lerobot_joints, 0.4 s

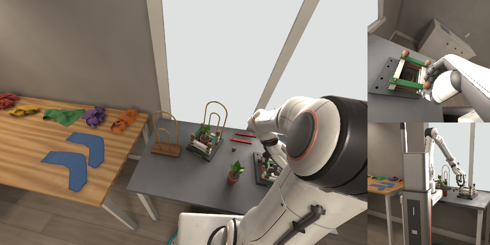R joints 18 5 129 -62 73 106, 385 -248 142, 0 0 -100, -49 -87 0, 30, tips 21 41 176, 34 92 178, 9 92 178, -14 57 94, -30 55 84. Torso joints 502. Base. Camera 23 160 792, 71 3 -70, 4 -100 0
{"j1.pos": 18.2, "j2.pos": 5.1, "j3.pos": 128.9, "j4.pos": -62.1, "j5.pos": 73.1, "j6.pos": 106.5, "grip.pos": 22, "thumb_x.pos": 21.0, "thumb_y.pos": 41.2, "thumb_z.pos": 176.3, "index_x.pos": 33.5, "index_y.pos": 92.0, "index_z.pos": 177.8, "middle_x.pos": 8.6, "middle_y.pos": 92.3, "middle_z.pos": 177.9, "ring_x.pos": -14.3, "ring_y.pos": 56.9, "ring_z.pos": 94.1, "little_x.pos": -30.0, "little_y.pos": 55.2, "little_z.pos": 84.5, "t1.pos": 501.9, "forward.pos": 0.0, "left.pos": 0.0, "turn_left.pos": 0.0}

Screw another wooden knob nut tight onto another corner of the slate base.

{"j1.pos": 20.0, "j2.pos": -4.9, "j3.pos": 140.2, "j4.pos": -67.5, "j5.pos": 53.0, "j6.pos": 95.8, "grip.pos": 22, "thumb_x.pos": 21.1, "thumb_y.pos": 41.0, "thumb_z.pos": 176.3, "index_x.pos": 33.8, "index_y.pos": 92.2, "index_z.pos": 178.0, "middle_x.pos": 8.6, "middle_y.pos": 92.5, "middle_z.pos": 177.9, "ring_x.pos": -14.3, "ring_y.pos": 57.0, "ring_z.pos": 93.7, "little_x.pos": -29.5, "little_y.pos": 55.2, "little_z.pos": 84.7, "t1.pos": 501.9, "forward.pos": 0.1, "left.pos": 0.0, "turn_left.pos": 0.0}
